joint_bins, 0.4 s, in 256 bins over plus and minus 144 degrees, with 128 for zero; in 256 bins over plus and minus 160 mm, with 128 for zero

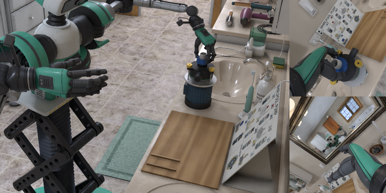R joints 21 52 40 117 -80 67 -111, 426 -334 585, 31 95 -4, 95 -31 6, 96, tips 15 -12 123, 21 106 124, 4 106 125, -13 107 122, -28 104 102. L joints 82 104 -80 91 114 -57 -38, 402 570 246, -1 1 -100, -95 31 1, 52, tips 16 -14 124, 24 -81 125, 6 -81 125, -10 -41 58, -21 -41 53. Torso joints 283. Base. Camera 1016 -1106 1077, -41 75 -51, 87 50 4

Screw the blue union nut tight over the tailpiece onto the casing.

128 128 128 128 128 128 128 255 128 128 128 128 128 128 128 128 128 128 128 128 128 128 128 129 112 131 103 134 99 87 100 128 128 128 128 128 128 128 128 128 128 127 127 128 127 127 128 128 128 128
